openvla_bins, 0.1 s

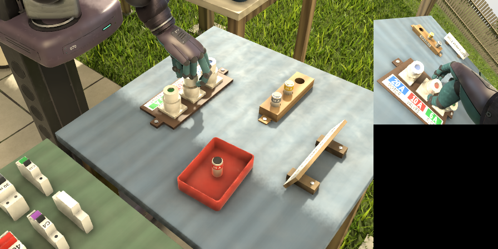R 8 -116 958, 3 71 71, 87 33 -36, 41, tips 15 19 124, 24 74 125, 7 75 125, -10 40 66, -22 39 60. Camera 659, -5 -71 -71

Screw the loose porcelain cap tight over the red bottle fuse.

128 128 128 128 110 112 109 128 128 128 128 128 128 128 128 128 128 128 128 128 128 128
